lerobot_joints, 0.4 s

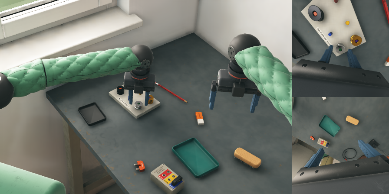R joints -8 121 19 110 121 -88 27, 617 -511 1125, 0 0 -100, 0 -100 0, 110. L joints 96 1 -96 65 98 -86 63, 877 -219 872, 0 0 -100, 0 -100 0, 46. Torso joints 511. Camera -441 -291 2103, 74 3 -68, 7 -100 4
{"right_j1.pos": -7.8, "right_j2.pos": 120.9, "right_j3.pos": 18.7, "right_j4.pos": 109.9, "right_j5.pos": 121.5, "right_j6.pos": -87.6, "right_j7.pos": 26.6, "right_grip.pos": 100, "left_j1.pos": 95.8, "left_j2.pos": 1.0, "left_j3.pos": -96.3, "left_j4.pos": 64.7, "left_j5.pos": 97.6, "left_j6.pos": -86.4, "left_j7.pos": 63.4, "left_grip.pos": 42, "t1.pos": 510.6}

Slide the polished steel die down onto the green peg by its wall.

{"right_j1.pos": -7.8, "right_j2.pos": 120.9, "right_j3.pos": 18.7, "right_j4.pos": 109.9, "right_j5.pos": 121.5, "right_j6.pos": -87.6, "right_j7.pos": 26.6, "right_grip.pos": 100, "left_j1.pos": 99.7, "left_j2.pos": 0.8, "left_j3.pos": -94.6, "left_j4.pos": 63.7, "left_j5.pos": 100.4, "left_j6.pos": -89.8, "left_j7.pos": 62.7, "left_grip.pos": 42, "t1.pos": 510.2}
